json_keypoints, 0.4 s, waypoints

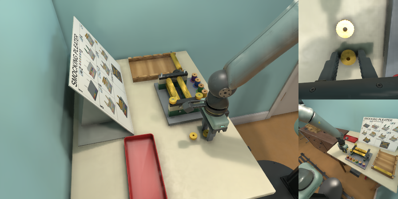R 476 -104 15, 0 -1 -100, 0 -100 1, 34. Camera 761 275 612, -15 -69 -71, -98 22 -1
{"arm": {"points": [476.1, -103.1, 135.0, 476.2, -76.6, 14.9, 475.9, -131.1, 15.2]}}

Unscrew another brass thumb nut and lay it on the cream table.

{"arm": {"points": [476.0, -103.3, 147.0, 475.8, -76.6, 26.8, 476.2, -131.1, 27.1]}}
